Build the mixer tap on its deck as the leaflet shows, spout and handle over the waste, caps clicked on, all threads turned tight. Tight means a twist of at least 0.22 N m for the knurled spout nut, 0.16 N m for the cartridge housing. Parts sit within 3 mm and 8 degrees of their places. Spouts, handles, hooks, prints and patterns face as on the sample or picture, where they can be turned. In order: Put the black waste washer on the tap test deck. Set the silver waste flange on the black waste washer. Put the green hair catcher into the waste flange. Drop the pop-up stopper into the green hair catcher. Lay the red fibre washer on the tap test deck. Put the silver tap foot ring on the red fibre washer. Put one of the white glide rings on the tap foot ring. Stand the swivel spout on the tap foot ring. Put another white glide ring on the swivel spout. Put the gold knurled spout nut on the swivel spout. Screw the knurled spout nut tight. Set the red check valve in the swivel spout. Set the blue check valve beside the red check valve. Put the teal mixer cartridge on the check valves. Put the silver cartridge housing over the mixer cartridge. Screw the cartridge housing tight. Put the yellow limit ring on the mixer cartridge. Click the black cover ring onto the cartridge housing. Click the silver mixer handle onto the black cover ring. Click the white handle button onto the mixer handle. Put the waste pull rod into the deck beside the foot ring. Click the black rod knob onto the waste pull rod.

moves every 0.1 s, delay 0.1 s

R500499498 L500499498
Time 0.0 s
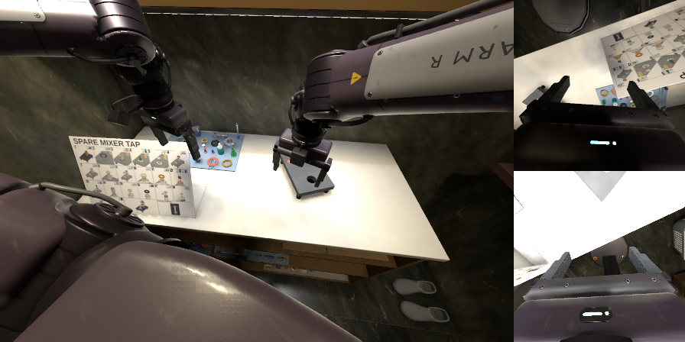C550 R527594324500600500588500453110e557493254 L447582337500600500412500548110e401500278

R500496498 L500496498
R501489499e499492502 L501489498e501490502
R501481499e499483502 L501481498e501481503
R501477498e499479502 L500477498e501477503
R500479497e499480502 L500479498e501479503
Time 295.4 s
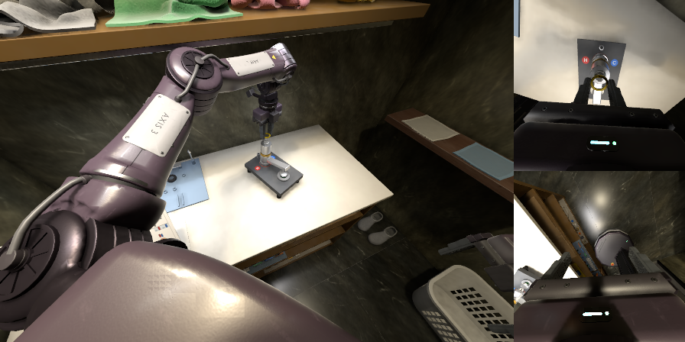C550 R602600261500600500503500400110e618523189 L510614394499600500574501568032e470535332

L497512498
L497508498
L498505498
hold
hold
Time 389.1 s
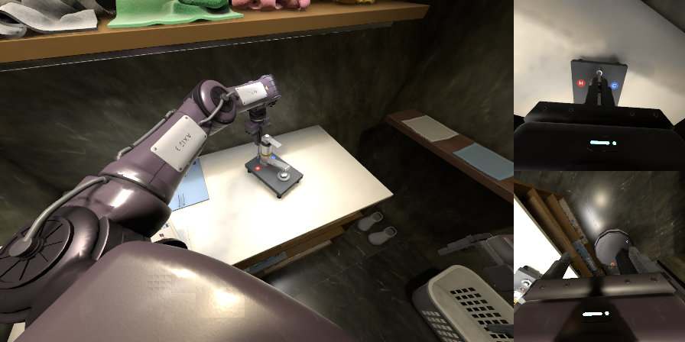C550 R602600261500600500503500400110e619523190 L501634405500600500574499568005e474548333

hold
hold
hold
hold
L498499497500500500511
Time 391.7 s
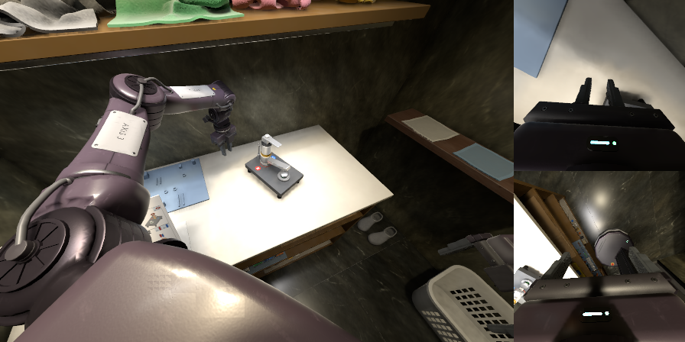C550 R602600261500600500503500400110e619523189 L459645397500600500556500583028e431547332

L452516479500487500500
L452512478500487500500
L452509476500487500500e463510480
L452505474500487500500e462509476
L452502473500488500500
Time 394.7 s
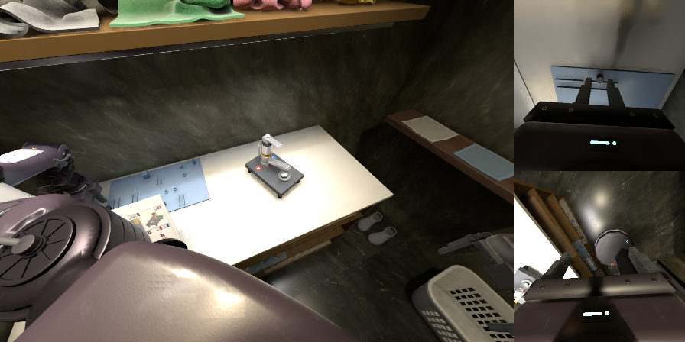C550 R603600261500600500503500400110e620522190 L340660337500600500465500593028e383555286

hold
hold
L502499499
L503499499
L503498499
hold
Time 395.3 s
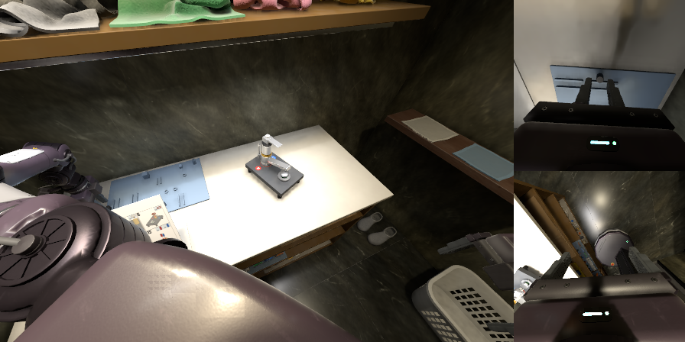C550 R603600261500600500503500400110e620522190 L341660337500600500464500593028e383555285

hold
L500499499
L500500499
L501506500
L501512500
L501512499
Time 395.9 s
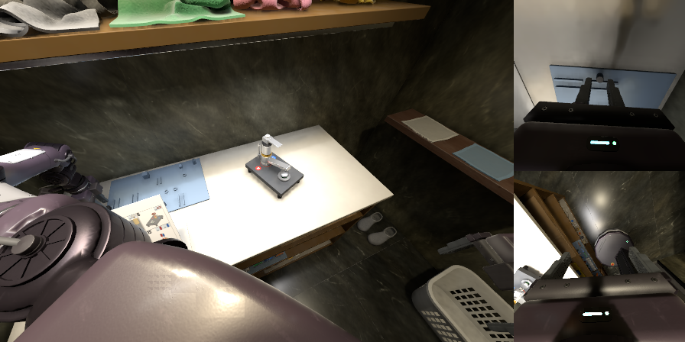C550 R603600261500600500503500400110e620522190 L341662338500600500465500594028e383556286

L501508499e503497507
L500505499e503496507
L500503498
L501501499
hold
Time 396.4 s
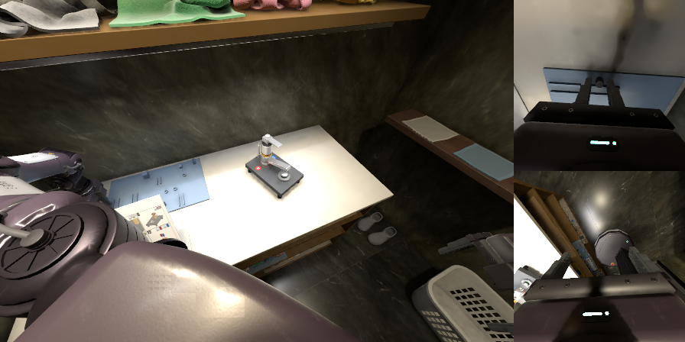C550 R603600261500600500503500400110e620522190 L341666338500600500465500594028e384555290

hold
L500499498500500500472
hold
hold
hold
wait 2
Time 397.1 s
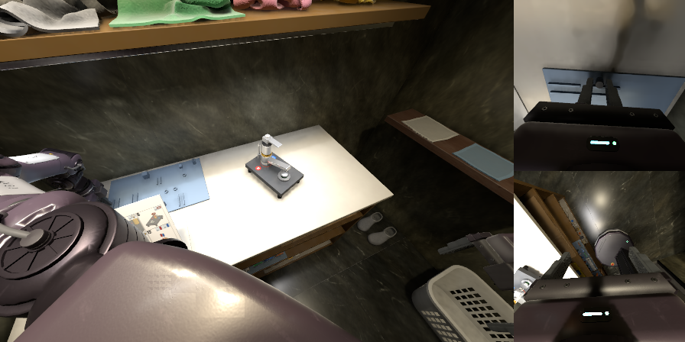C550 R603600261500600500503500400110e620522190 L341667338500600500465500594015e384555290

hold
hold
L502487500
L506476501
L518476505500502500500e495493486
L532482511500504500500e496493490
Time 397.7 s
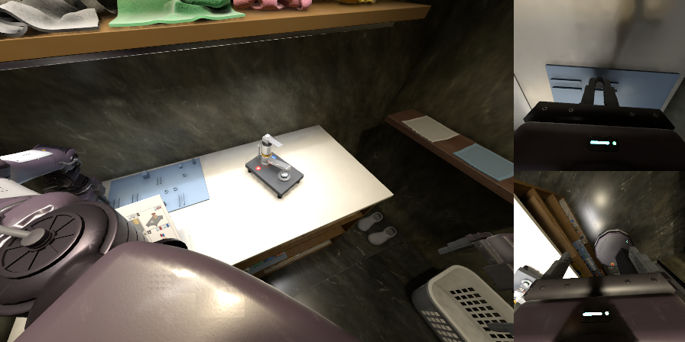C550 R603600261500600500503500400110e620522190 L343661338500600500465500594015e382553285

L542487516500505500500
L547491519500506500500
L548493522500508499500
L548495523500510499500
L548497524500511500500
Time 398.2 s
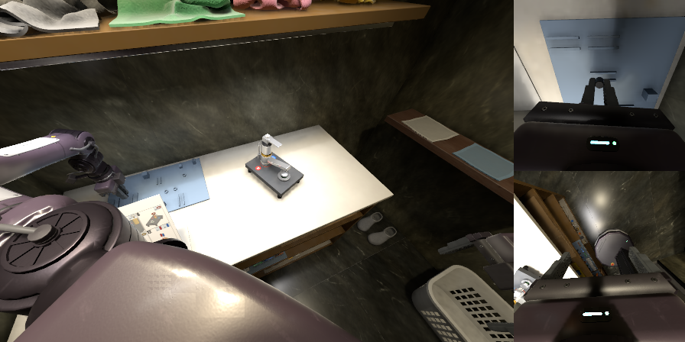C550 R603600261500600500503500400110e619522190 L367655349500600500477500597015e382552286

L547498524500511500500
L546498524500512500500
L547497525501512499500
L547497525501511499500
L547497525500511500500
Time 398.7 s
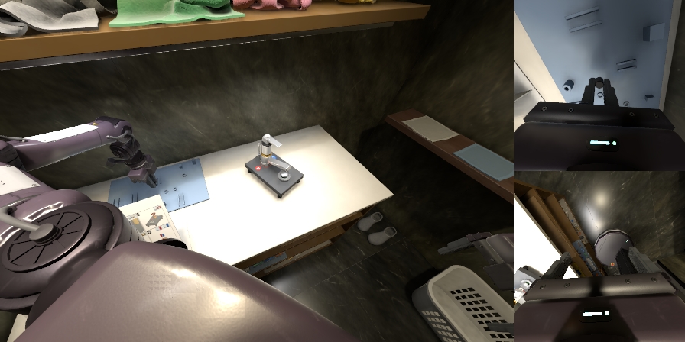C550 R603600261500600500503500400110e619522190 L390654362500600500497500600015e386553295

L547498524500512500500
L547498525500512500500
L546498525500511500500e526500533
L546497525500511500500e530498531
L547496525501512500500e532497532
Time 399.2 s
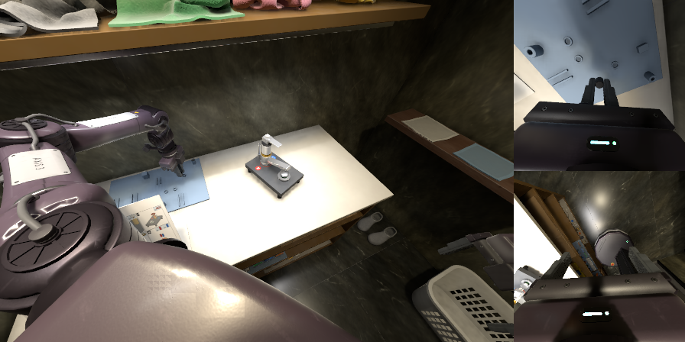C550 R603600261500600500503500400110e619522190 L415654376500600499518501598015e397554311

L547497523501512500500e534499529
L547495523500512500500e538503527
L547493523500512500500e541503526
L547489521500512500500e542500523
L547484519501512500500e541496521
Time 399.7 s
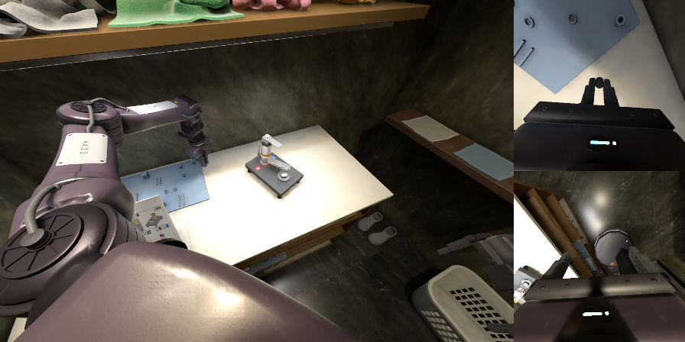C550 R602600261500600500503500400110e619523189 L443651391500600500542500591015e420554328

L546480516501512500500
L545476515501511500500
L544474513500511500500
L544472512500512500500
L544472511500512500500
